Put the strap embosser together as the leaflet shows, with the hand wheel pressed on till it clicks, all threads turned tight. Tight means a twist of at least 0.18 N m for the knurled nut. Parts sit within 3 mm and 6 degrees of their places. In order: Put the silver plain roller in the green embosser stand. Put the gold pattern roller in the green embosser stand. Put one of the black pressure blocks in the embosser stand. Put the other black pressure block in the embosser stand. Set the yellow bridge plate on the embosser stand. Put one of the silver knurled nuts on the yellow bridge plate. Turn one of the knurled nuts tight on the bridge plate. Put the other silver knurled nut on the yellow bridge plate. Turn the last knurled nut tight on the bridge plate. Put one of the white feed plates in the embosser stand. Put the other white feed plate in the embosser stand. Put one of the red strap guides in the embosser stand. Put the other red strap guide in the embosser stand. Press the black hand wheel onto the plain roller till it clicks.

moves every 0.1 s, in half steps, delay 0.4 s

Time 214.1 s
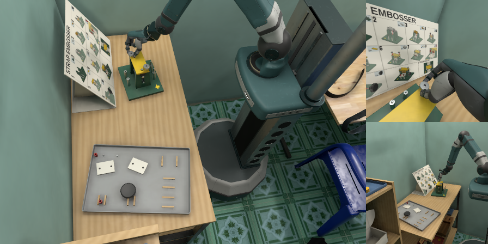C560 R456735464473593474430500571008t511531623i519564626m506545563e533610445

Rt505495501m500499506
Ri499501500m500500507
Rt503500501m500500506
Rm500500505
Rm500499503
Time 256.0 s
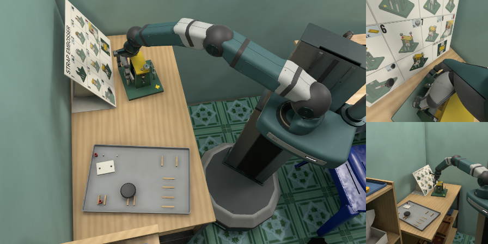C560 R447751450497592461451533581049t515503624i515590626m507544565e536657409

hold
Rt500501500m500500501
hold
hold
hold
hold
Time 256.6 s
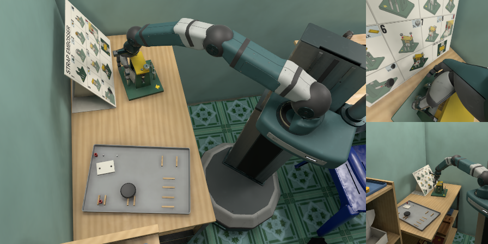C560 R447751450497592461451533581050t515502624i515592626m507543574e536657409

hold
R500492500
R497482499500498500500
R496466500
R495456498500498500500
R496452501503494501500
R499456503507488502500
R501462508512480504500
R502470512517474506500
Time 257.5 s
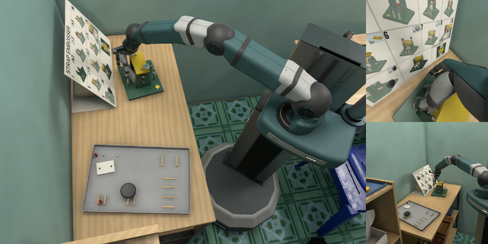C560 R447746449498592462450532581050t515502624i515592626m507543574e536655408

R503474514521470505500
R503476514521468505500
R504478516523470504500
R504478516523470504500
R503478514523472504500
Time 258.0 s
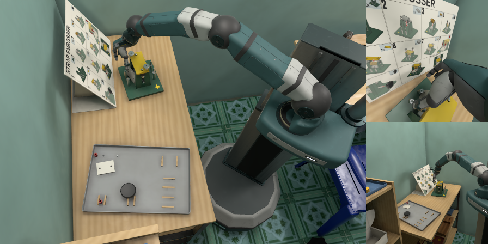C560 R447736452500596471437522574050t515502624i515592626m507543574e538646408

R504480511522474502500
R503484508518480502500
R502490506511488502500
hold
R501498502502498499500
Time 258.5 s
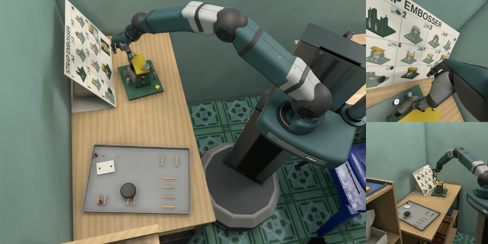C560 R448731456501600492418506557050t515502624i515592626m507543574e541639407

hold
hold
hold
hold
hold
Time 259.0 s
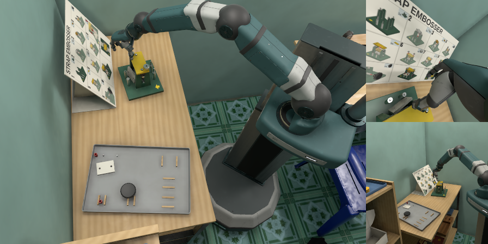C560 R448729458501600499414501551050t515502624i515592626m507543574e542636407

R499500496 B500500499
B500500497
R498500494 B501500495
R497498492500498500500 B501500492
R495498487 B501500489
R493500486500498500500 B501500486
R491500482500496500500 B502500484
R488500474500496500500 B502500482
R486500467500494500500 B502500480
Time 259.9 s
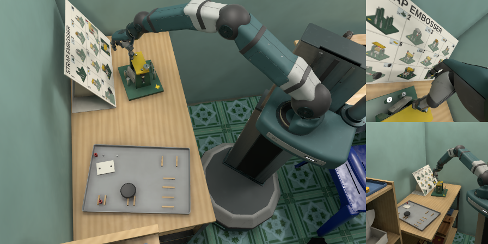C560 R448729459501600499414501551050t515502624i515592626m507543574e542636407

R484500463500494500500 B502500479
R483500459500492500500 B502500477
R479500454500492500500 B502500476
R478500451500492500500 B502500476
R477500449500492500500 B503500476
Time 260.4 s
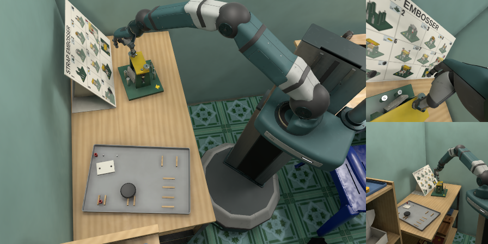C560 R450729462501600499416501553050t515502624i515592626m507543574e542636408

R476500447500490500500 B503500476
R476500447500490500500 B502500476
R475498450500490500500 B502500477
R476498451500492500500 B502500478
R475500450500492500500 B502500480
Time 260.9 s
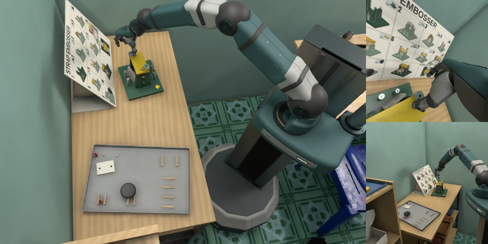C560 R451729464501600499416501555050t515502624i515592626m507543574e542634409

R477502449500492500500 B502500482
R479500454500492500500 B502500483
R480500458500492500500 B501500485
R482500462500494500500 B501500488
R485500465500494500500 B501500491
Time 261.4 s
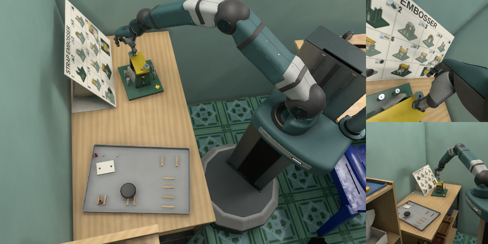C560 R451729464501600500416501554050t515502624i515592626m507543574e541633409

R487498471500496500500 B501500493
R489498476500496500500
R491500482
R492500484500498500500
R494500489500498500500
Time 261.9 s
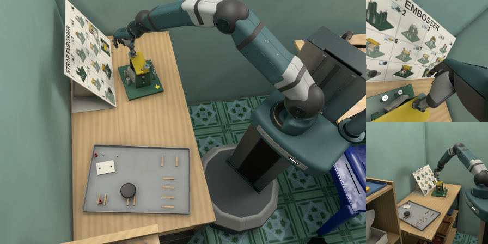C560 R450729461501600500415501553050t515502624i515592626m507543574e540632408

R495500493
R499500496
hold
hold
hold
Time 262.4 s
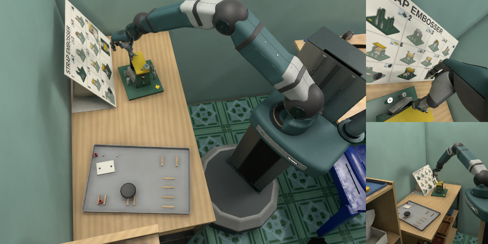C560 R448729457501600500414501552050t515502624i515592626m507543574e539632406

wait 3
R499500498
R499500496 B500500498
R498500494 B500500495
R498500494500498500500 B501500492
R497500492 B501500490
R494500485500498500500 B501500488
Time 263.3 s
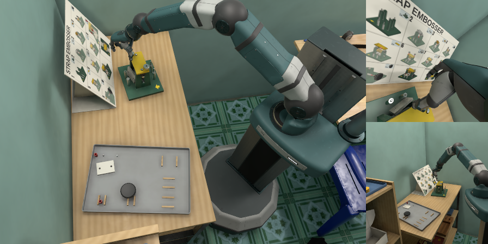C560 R447729457501600500414501551050t515502624i515592626m507543574e539631406

R492498479500496500500 B501500486
R491498476500496500500 B502500484
R488500473500494500500 B502500483
R486502467500494500500 B502500481
R484500463500494500500 B502500479
